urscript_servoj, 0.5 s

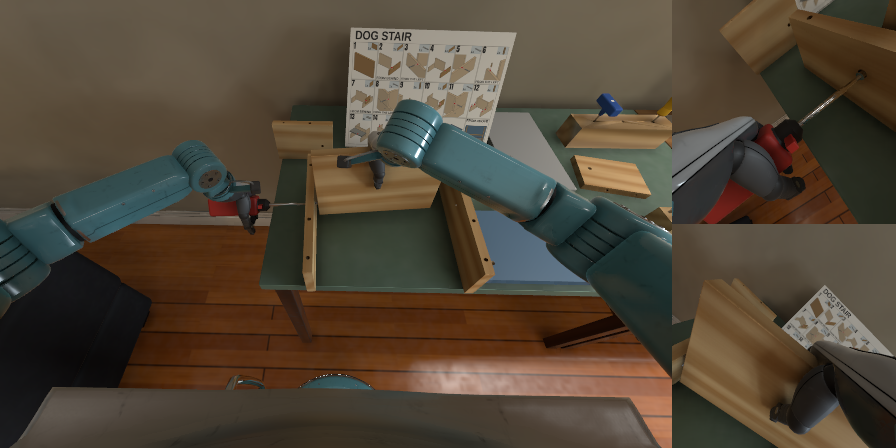R joints 63 23 -64 101 25 -88 63, 546 -74 942, 4 1 -100, 100 0 4, 11, tips 8 23 123, 21 49 125, 5 50 125. L joints 58 41 -70 89 52 -70 53, 501 212 816, -36 -11 -93, -93 -6 36, 0, tips 18 -25 125, 20 -40 107, 6 -31 87. Torso joints 323. Base. Camera 133 1 1367, 56 1 -83, 2 -100 0
servoj([1.0936, 0.3950, -1.1221, 1.7669, 0.4414, -1.5338, 1.1071]) # right
rq_move(226) # right
set_thumb([0.008, 0.023, 0.123]) # right
set_index([0.021, 0.049, 0.125]) # right
set_middle([0.005, 0.050, 0.125]) # right
servoj([1.0192, 0.7136, -1.2196, 1.5606, 0.9119, -1.2289, 0.9332]) # left
rq_move(255) # left
set_thumb([0.018, -0.025, 0.125]) # left
set_index([0.020, -0.040, 0.107]) # left
set_middle([0.006, -0.031, 0.087]) # left
set_torso([0.323])
set_base([0.000, 0.000, 0.0000])

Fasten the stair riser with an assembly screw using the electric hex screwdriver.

servoj([1.0941, 0.3723, -1.1268, 1.7462, 0.4610, -1.5353, 1.1039]) # right
rq_move(255) # right
set_thumb([0.019, 0.068, 0.102]) # right
set_index([0.018, 0.019, 0.107]) # right
set_middle([0.005, 0.034, 0.116]) # right
servoj([1.0295, 0.6918, -1.2347, 1.5770, 0.8701, -1.2435, 0.9555]) # left
set_thumb([0.022, -0.044, 0.123]) # left
set_index([0.020, -0.033, 0.103]) # left
set_middle([0.006, -0.024, 0.072]) # left
